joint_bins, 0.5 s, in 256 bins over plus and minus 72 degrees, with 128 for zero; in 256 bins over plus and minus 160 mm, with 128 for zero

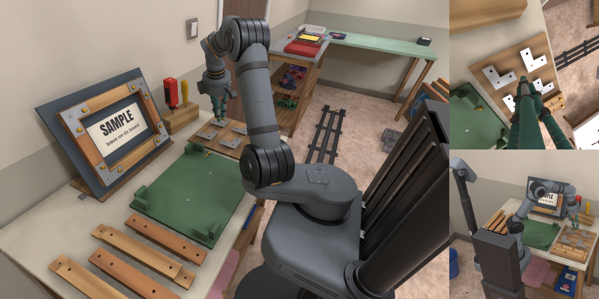R joints -21 63 31 87 -29 63 -73, 504 -280 82, 0 -24 -97, 35 -91 22, 16. Torso joints 700. Base. Camera 124 487 582, 32 -72 -62, -89 -46 7

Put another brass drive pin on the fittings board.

100 160 123 148 100 105 218 28 128 128 128 128
